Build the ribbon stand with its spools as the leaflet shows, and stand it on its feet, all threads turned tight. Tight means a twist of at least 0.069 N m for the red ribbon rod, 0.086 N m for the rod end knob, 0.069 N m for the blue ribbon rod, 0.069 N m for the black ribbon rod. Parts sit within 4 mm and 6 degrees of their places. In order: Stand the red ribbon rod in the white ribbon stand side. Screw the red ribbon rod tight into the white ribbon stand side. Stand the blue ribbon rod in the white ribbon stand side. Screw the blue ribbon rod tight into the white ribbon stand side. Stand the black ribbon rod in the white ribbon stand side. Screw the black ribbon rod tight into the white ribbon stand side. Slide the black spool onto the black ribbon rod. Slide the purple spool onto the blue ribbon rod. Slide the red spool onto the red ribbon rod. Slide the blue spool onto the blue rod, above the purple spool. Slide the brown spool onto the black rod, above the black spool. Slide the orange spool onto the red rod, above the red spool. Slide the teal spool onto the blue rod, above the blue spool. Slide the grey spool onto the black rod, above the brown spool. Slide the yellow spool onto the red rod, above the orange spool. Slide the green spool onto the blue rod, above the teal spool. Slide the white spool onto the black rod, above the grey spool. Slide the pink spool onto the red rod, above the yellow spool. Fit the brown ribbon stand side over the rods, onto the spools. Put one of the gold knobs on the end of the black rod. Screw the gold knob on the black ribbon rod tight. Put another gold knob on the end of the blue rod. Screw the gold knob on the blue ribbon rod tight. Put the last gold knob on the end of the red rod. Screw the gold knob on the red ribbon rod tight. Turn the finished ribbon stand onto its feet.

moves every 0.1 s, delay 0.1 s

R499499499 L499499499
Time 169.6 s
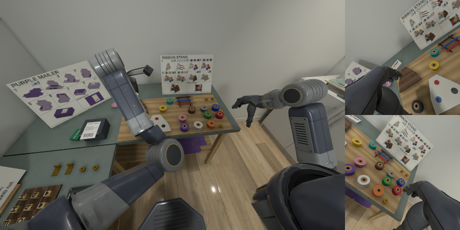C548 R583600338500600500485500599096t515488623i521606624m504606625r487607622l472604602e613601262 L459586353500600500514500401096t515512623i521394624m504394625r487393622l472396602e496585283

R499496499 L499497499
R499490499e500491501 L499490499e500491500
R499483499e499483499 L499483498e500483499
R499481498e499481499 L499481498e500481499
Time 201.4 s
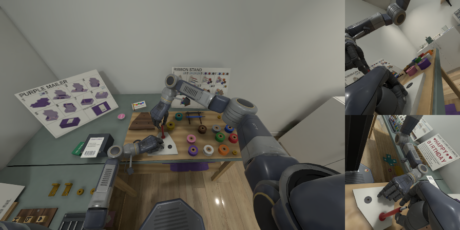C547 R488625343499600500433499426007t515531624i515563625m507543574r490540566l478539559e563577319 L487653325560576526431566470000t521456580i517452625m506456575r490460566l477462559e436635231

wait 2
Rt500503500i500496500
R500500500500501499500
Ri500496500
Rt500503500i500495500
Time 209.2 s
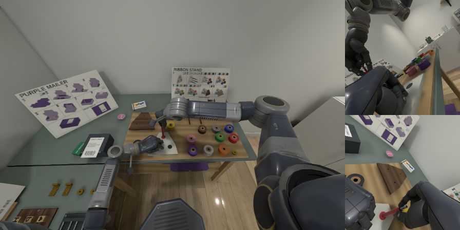C547 R488625344500600500448500586000t515536624i517557625m507545563r490541557l478541552e583570315 L488653325560576526431565470000t521456580i517453624m506456575r490460566l477462559e436635231

R499500500500552500500e451507513
R499500500500554500500r500502499
R500500500500555499500e443508506
R500500499500555499500e447490505
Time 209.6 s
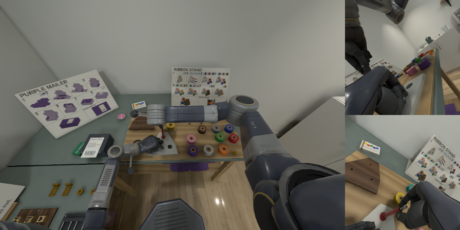C547 R488626344499600500524500597000t514536624i517557625m507545563r490543556l478542551e563574320 L488653325560576526430565470000t521456580i517453624m506456575r490460566l477462559e436635231

R500500500500553499500e451475503 Li501509496
R499500500500536499500e467481500
hold
R501500500499503500500
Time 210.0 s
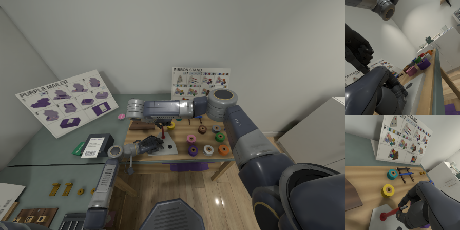C547 R488626344500600501576499565000t514536624i516557625m507545563r490543556l478542551e545568321 L488653325560576526430565470000t521456580i517453624m506456575r490460566l477462559e437635231

Rt506517494 Li502510496
Rt505515495i502486495 Li502510495
Rt502506498i501494498e499494501
R500500501499498500500t499500500i500501500
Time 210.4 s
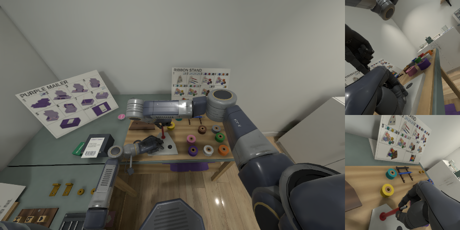C547 R488626344500600501577500564001t515536624i516557625m507545563r490543556l478542551e544568321 L488653325560576526431565470000t521456580i517453624m506456575r490460566l477462559e436635231

R500500501499481500500t500498500i500502500e513483502 L500510501i500508497
R500500501500460500500t500497500i500503500 Li500508497
R501500499500450500500t500497500i499503500 Li501509496
R502501499499447500500t500498500 Li503513494
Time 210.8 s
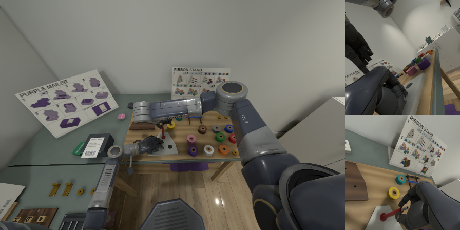C547 R488626344500600501546499589005t514533624i516560626m507545563r490543556l478542551e550562322 L488653325560576526431565470000t521456580i517452625m506456575r490460566l477462559e437635231

R501500500499446500500i499502500m500499503r500498502l500499502
R501500499500446500500t501499500m500500504r500499504l500499503e553493489 Li502511495
R500500499500450500500i500501500m500499505r500498507l501498506e546491487 Li502511495e498500501
R500500499499454500500m500499507l500499503
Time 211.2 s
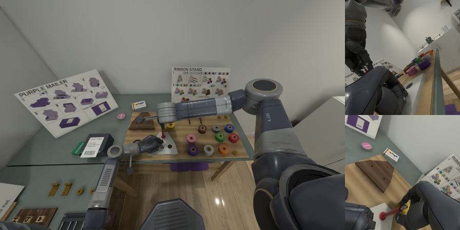C547 R488625344501600500467500595008t514531624i515563626m507545566r490542559l478541553e572558319 L487652325560576526431565470000t521456580i517452624m506456575r490460566l477462559e436634231

R500500500499458501500r500500504l501498503e527494489
R501500500500463501500m499501504r500500502l501499503
R500499501500467501500m499500502r500500502l501499503
R499499502499469501500m500500502
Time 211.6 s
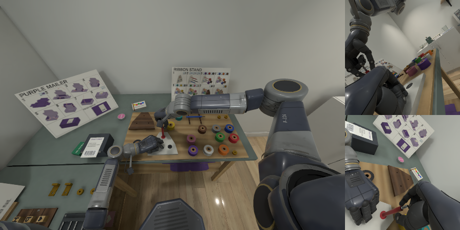C547 R488626343501600501423501564008t515531624i516563626m507544572r490541563l479539557e584556315 L487652325560576526431565470000t521456580i517452624m506456575r490460566l477462559e436635231

R500500502499468501500r500499501l500500501
R500500500500467500500m500500502r500499501l500500501
R500500500500466500500e494539500
R499500500500460500500r500500501e481548502
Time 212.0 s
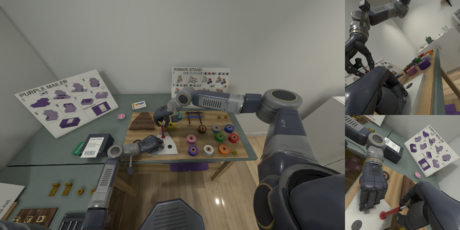C547 R488625344501600500401501514007t515531624i516563626m506544574r490540565l479539559e586564314 L487653325560576526431565470000t521456580i517453624m506456575r490460566l477462559e436635231

R500501500500453500500
R500501500500449500500
R500500500500447500500
R499500499500460500500
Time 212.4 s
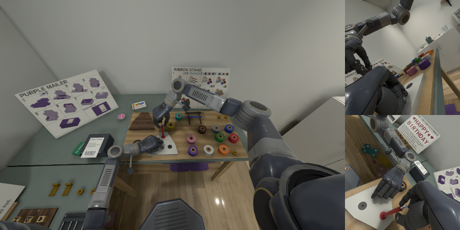C547 R488626344500600500416500446008t515531624i516563626m506544575r490540566l479539560e573577317 L487653325560576526431565470000t521456580i517453624m506456575r490460566l477462559e436635231

R499499500500482499500
R501499500501496499500 Li502510495
hold
Li501510496
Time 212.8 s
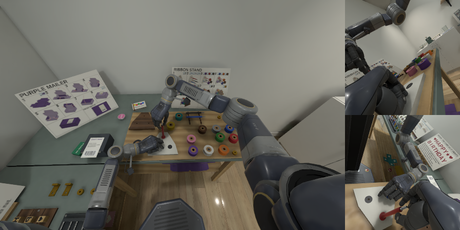C547 R488625343500600500433500426008t515531624i516563626m506544575r490540566l479539560e563576319 L488653325560576526431565470000t521456580i517452624m506456575r490460566l477462559e436635231

Ri500498500 Li503513494
Rt500504500i500494500 Li501509496
R500501501 Li502511495
R500501501500501500500t500504500i500494500e500496501 Li501510496
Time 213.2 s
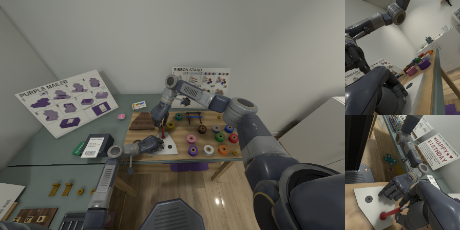C547 R488625344500600500432500426004t515532624i516560626m506544575r490540566l479539560e563576319 L488653325560576526431565470000t521456580i517452624m506456575r490460566l477462559e436635231

Rt500504500i500499499
R500500500500501500500t500503499i501494498
R500500500500501500500t501509497i502488496m500500497r500500498l500500498 Li502512495
R501500500500501500500t501515494i503482493r500500497l501500497
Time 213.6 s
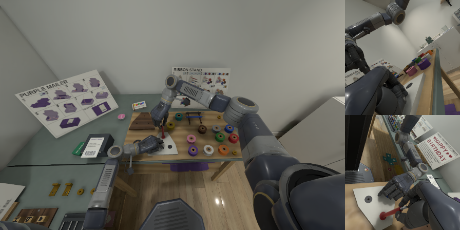C547 R488626344500600500431500427002t515535624i516558626m506544575r490540566l479539560e563575320 L488653325560576526431565470000t521456580i517452624m506456575r490460566l477462559e436635231

R501500501500501500500t501516494i503482493m500500497 Li503512494
R501500501500514500500i503482493m500500497r500500497l501501497 Li503513494
R500500501500534500500t502516495m500500497r500500497
R501500500500546500500m500500497l500500498e544505487 Li502511495
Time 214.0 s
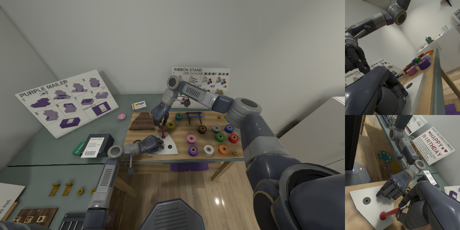C547 R488626344500600500421500439000t515536624i516557626m506544570r490540562l479539556e566576319 L488653325560576526431565470000t521456580i517452624m506456575r490460566l477462559e436635231

R501500500500550500500m500500497r500500497l500500498
R501500501501548500500e535492488 Li502511495
R500500500501543501500m500500497r500501497l500501498
R500500500500540501500 Li502511495
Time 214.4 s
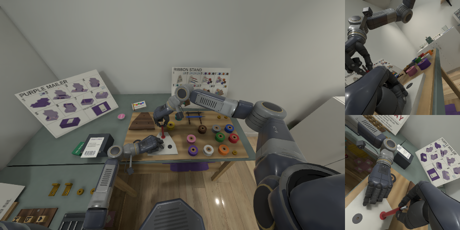C547 R488625344501600500400501506000t515536624i516557626m506544567r490540559l479540554e583576314 L487653325560576526431565470000t521456580i517452624m506456575r490460566l477462559e436635231

R501500500500539500500t502516494m500500497r500501498l500501498
R501500500500538500500e499489502
R500500500500537500500m500501497r499501499l500501499
R500501499500540500500
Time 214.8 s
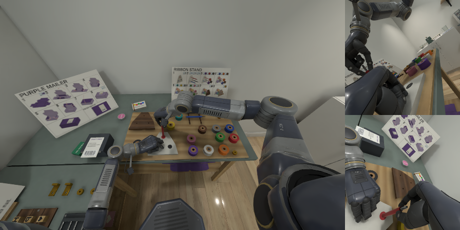C547 R488625344501600500416501554000t515536624i516557626m506544565r490541557l478541552e587570313 L488653325560576526431565470000t521456580i517452624m506456575r490460566l477462559e436635231

R500500500501544500500
R500500500501548500500r500501499e464505513
R500500500500551500500
R500500500500554500500e448506512
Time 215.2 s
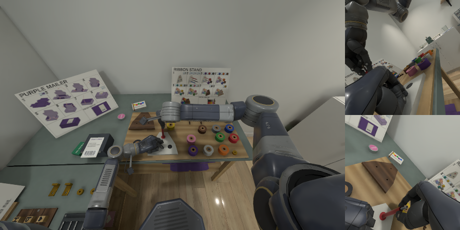C547 R488626344500600500476500597000t515536624i516557626m506545563r490542556l478542551e576572317 L487653325560576526431565470000t521456580i517452624m506456575r490460566l477462559e436635231

R500500500500555500500
R500500500500554499500e446499505
R500501499499554499500e448483503 Li502511495
R500500499500544499500e459478501
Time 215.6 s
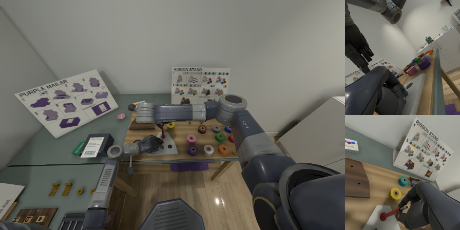C547 R488626344500600500554500584001t514535624i516556625m506545562r490543556l478542551e554574321 L488653325560576526431565470000t521456580i517452624m506456575r490460566l477462559e436635231

R499499499500522499500
R500500500499506500500t505517494i503484494 Li502510496
L501511501
hold
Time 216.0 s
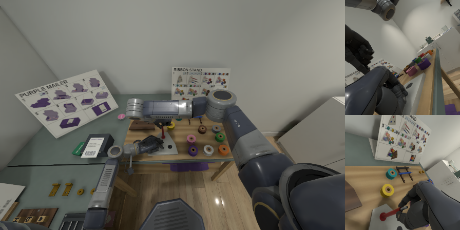C547 R488626344500600500577500564001t514535624i516556626m506545562r490543556l478542551e544569321 L488653325560576526431565470000t521456580i517452624m506456575r490460566l477462559e436635231

Li502512495
Rt502509497i501490497e499496500
Rt500501500i500499500 Li501514494e500501501
R500500500500489500500t500498500i500501500e505486502
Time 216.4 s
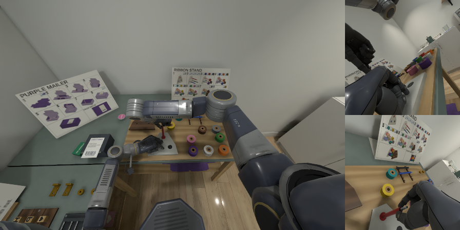C547 R488627344500600500577500564001t514535624i516557626m506545562r490543556l478542551e544569321 L487654325560576526431566469000t521456580i522451625m506456575r490460566l477462559e436635231

R500500500500468500500t501497500i500502500e521479503 Li499514493
R501500500500453500500t501496500i500503499e538480502 L501510501e499500501
R501501500499447500500t500496500
R501500500499446500500t500499500i499504500m500500501r500500501l500500501 Li502512495
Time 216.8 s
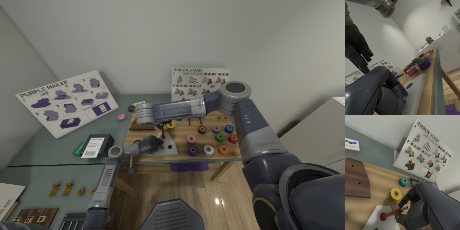C547 R488626344501600500535500594006t515531624i516560626m506545562r490543556l478542551e553561322 L488653325560575526431566470000t521456580i517452624m506456575r490460566l477462559e436634231

R501499500500446501500i499503500m500499505r500500503 Li502511495
R501500499500449501500m500497506r500499503l501498505e549495488 Li502512495
R501500499500453500500m500499505r500498507l500499503 Li502515493e499500501
R500500500500456500500m500498504
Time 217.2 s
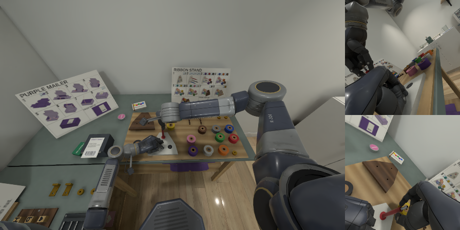C547 R488627343501600500458500591007t514531624i516563626m506543567r490542559l478540554e574559318 L487654325560576526431565470000t521456580i518452625m506456575r490460566l477462559e436635231

R500500501499461501500m500499504r500500504l501498503
R500499502499465501500r500500502l501498503e515499493
R500500502500467501500m500500502r500500502l501499504
R500499502500468501500m500501502l500500502 Li504514494
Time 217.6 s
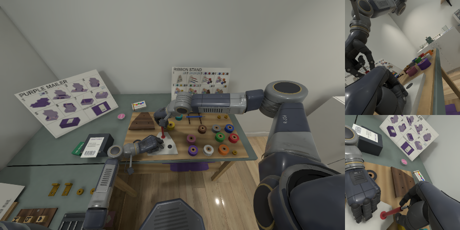C547 R488625344501600500415501552007t514531624i515563626m507542572r490541565l479538558e584557314 L488652325560576526431565470000t521456580i517453624m506456575r490460566l477462559e436635231

R500499501499467500500
R500500500500466500500e495537500 Li503513494
R499500500500463501500m500501501e485547501 Li503512494
R500501500500456500500
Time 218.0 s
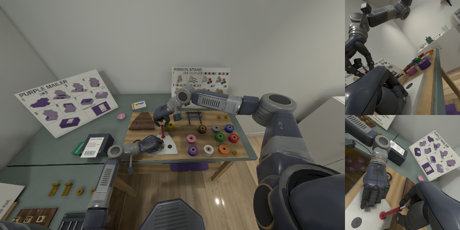C547 R488625344500600500400500504007t514531624i515563626m507543573r490541566l479538559e585568314 L488652325560576526431565470000t521456580i517454624m506456575r490460566l477462559e436635231

R500501499500450499500
R499500500500447499500 Li502511495
R499500500500454500500
R499499500500475500500
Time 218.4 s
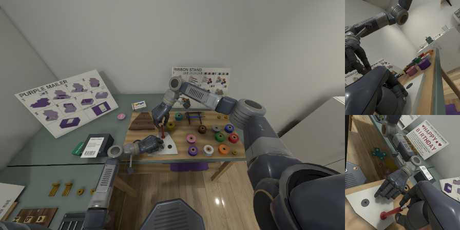C547 R488626344500600500418500443007t514531624i515563626m507543574r490541566l479538559e569577318 L488653325560576526431565470000t521456580i517453624m506456575r490460566l477462559e436635231

hold
hold
hold
Rt500504500i500495500
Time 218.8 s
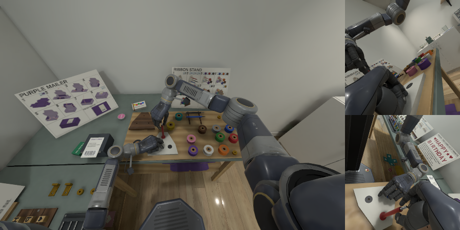C547 R488625344500600500433500426007t514531624i515563626m507543574r490541566l479538559e563576319 L488653325560576526431565470000t521456580i517452624m506456575r490460566l477462559e436635231

hold
R500501500500501500500i500494500
Rt501504500i501494500
R501500500500501500500t501502500i501497499
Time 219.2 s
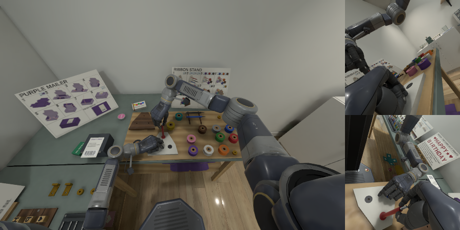C547 R488626344500600500432500427002t515534624i516559626m507543574r490541566l479538559e563576319 L488653325560576526431565470000t521456580i517452624m506456575r490460566l477462559e436635231

Rt501508497i501491496m500500499r500500499l500501499
R500500501500501500500t502514495i503485494m500500497r500500497l501500497
R500500500500505500500t502516494i503483493l501501497
R501500500500522500500m500500497r500500497e524502495
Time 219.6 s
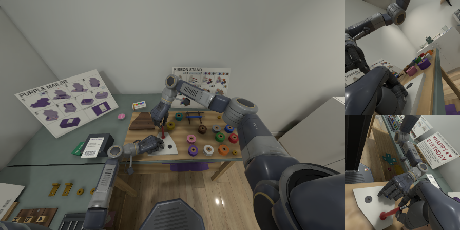C547 R488626344500600500430500428000t515536624i516557625m507544572r490541564l479539557e563576319 L488653325560576526431565470000t521456580i517452624m506456575r490460566l477462559e436635231

R501500500501540500500m500500497r500500497l501501498
R501500500501548500500m500500497l500500498e544503486
R501500500500549501500m500500497r500500497l500500498
R501500500500546501500e531491489
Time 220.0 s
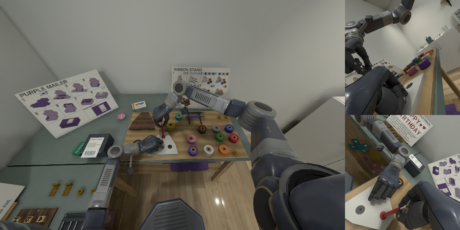C547 R488626344501600501402501479000t514536624i516557625m507544568r490540561l479540555e577577316 L487653325560576526431565470000t521456580i517452624m506456575r490460566l477462559e436635231

R500500500500542501500m500500497r500501497l500501498
R500500500500539501500
R500500500500538500500e504489500
R500500499500537500500t503516495m500501497r500501498l500501499
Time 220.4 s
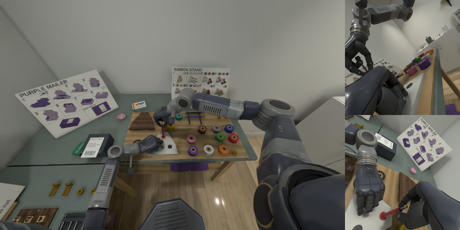C547 R488626344500600500406500534000t514536624i516557625m507544566r490541558l479540553e587572312 L488653325560576526431565470000t521456580i517452624m506456575r490460566l477462559e436635231

R500500499500538500500
R500500500500542500500
R500500500501546500500
R499500500501550500500e460505514
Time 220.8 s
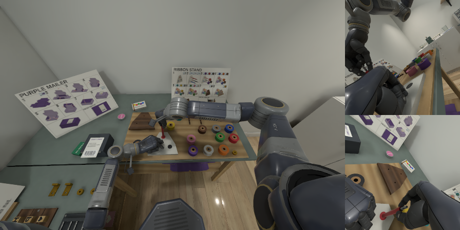C547 R488626344500600500448500585000t514536624i516557625m507545563r490542557l478541552e583572314 L487653325560576526431565470000t521456580i517452624m506456575r490460566l477462559e436635231

R499500500500553500500
R500500500500554499500t504516494r499501499l500501499e445505511
R500500500500554499500
R500500500500554499500e445494504
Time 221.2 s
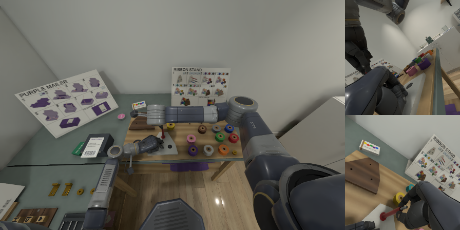C547 R488626344499600501524500597000t514536624i516557625m507545563r490543556l478542551e563575320 L487653325560576526431565470000t521456580i517452624m506456575r490460566l477462559e436635231

R500500499499553499500e451476503
R500499500500536499500e467479501
R500499500500514499500
R500499500499503500500
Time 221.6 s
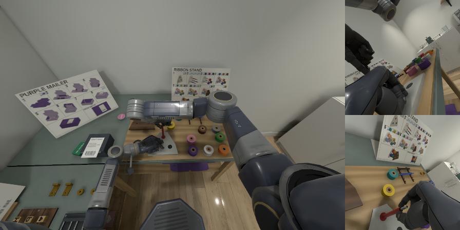C547 R489626344500600501576499565000t514536624i516557625m507545563r490543556l478542551e545570321 L488653325560576526431566470000t521456580i517452624m506456575r490460566l477462559e436635231

hold
Rt504514495i502487495
Rt502506498i501495498e499493501
R500500500500498500500t500499500i500501500
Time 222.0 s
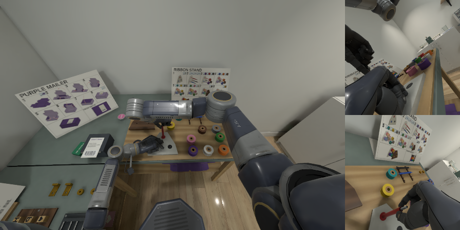C547 R488626344500600500577500564000t514536624i516557625m507545563r490543556l478542551e544570321 L488653325560576526431565470000t521456580i517452624m506456575r490460566l477462559e436635231

R500499500500481500500t500498500i500502500e514491502
R501500501500461500500t500497500i500502500e532485503
R502500500499450500500t500497500i499502500
R502500499499447499500e548488497
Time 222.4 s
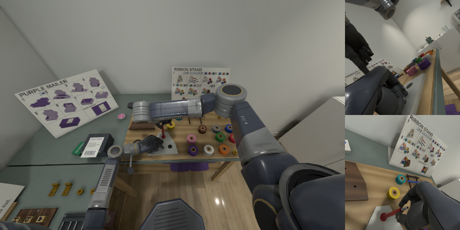C547 R488625344500600501546499589005t514533624i516560625m507545563r490543556l478542551e551564322 L488652325560575526431566470000t521456580i517452624m506456575r490460566l477462559e436634231

R501500499500446500500i500501500 Li502512495
R500501499499446500500t501499500i500501500m500499504r500499504l501498503e554491489
R500501499499449500500i500502500l500499503
R501500500499453501500m500499508r500498507l500499504e538493487 Li503513494e499500502
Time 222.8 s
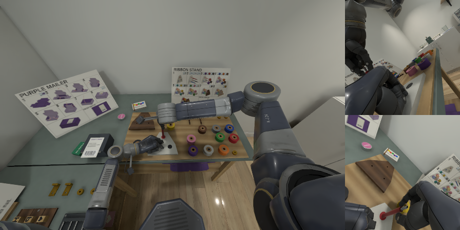C547 R488626344501600500467500595007t514531624i516561625m507544565r490542558l478541552e572560319 L487653325560576526431565470000t521456580i517452624m506456575r490460566l477462559e436635231

R501500500499457501500l501497504
R500499501500462501500r500500504l501498504
R500500501500466501500m499500502r500500502l501499504
R500500501499468501500m499500502r500500502
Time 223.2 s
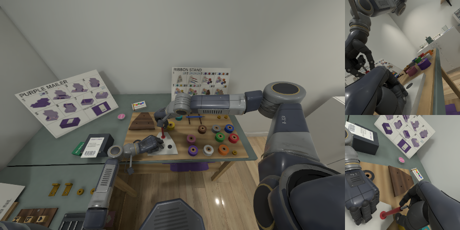C547 R488626344501600500418501557007t514531624i516563625m507543571r490541564l479539557e584558315 L487653325560576526431565470000t521456580i517453624m506456575r490460566l477462559e436635231

R500499501500468501500 Li502512495
R500500500500467500500m500500502r500500501l500500501
R499500500500465500500e489541501 Li502512494
R499500500500459500500e478545503 Li499514493
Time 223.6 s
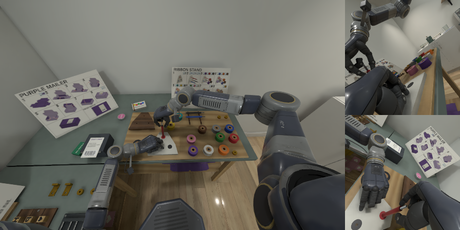C547 R488626344501600500402501519007t514531624i516563625m506543573r490541565l479539559e586566314 L487653325560576526431565469000t521456580i521452625m506456575r490460566l477462559e436635231

R501501499500452500500
R501500499500448500500
R499500500500448499500 L499510501i502512495
R498500500500464499500
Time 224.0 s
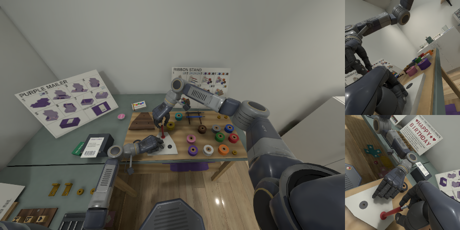C547 R488626344500600500418500443007t514531624i516563625m506543574r490541565l478539560e572578317 L487653325560576526431565470000t521456580i517453624m506456575r490460566l477462559e436635231

R499500500500486500500
Rr500499501 Li497514493
L504509496i494514493
hold
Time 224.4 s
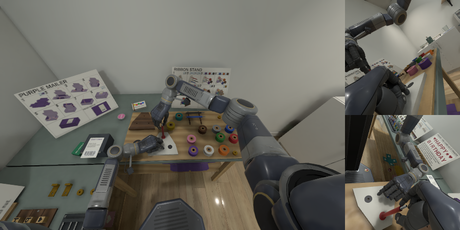C548 R488626343499600500432499426007t514531624i516563625m506543574r490541566l478539560e563577319 L487653325560576526431566469000t521456580i523452625m506456575r490460566l477462559e436635230

R500500501 Li504514494
hold
R499500501 L500510500
R500500501 Li503512494
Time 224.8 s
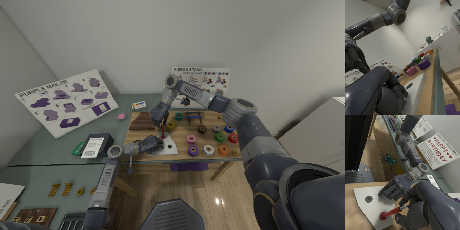C548 R488626344500600500432500427007t514531624i516563625m506543574r490540566l478539560e563577319 L488653325560576526431565470000t521456580i517454624m506456575r490460566l477462559e436635231

hold
hold
Rt501501501i500498500 Li504514494
Rt501503500i500495500 Li503513494
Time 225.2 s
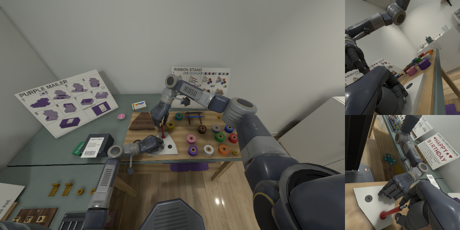C547 R488626344500600500432500427007t514531624i516563625m506543574r490540566l478539560e563577319 L488653325560576526431565470000t521456580i517453624m506456575r490460566l477462559e436635231

R500500499t500504500e502496500 Li504514494
R500500499500501500500t500505500i500495500 Li503512494
Ri500499500 Li503513494
R500501500500501500500t500502500
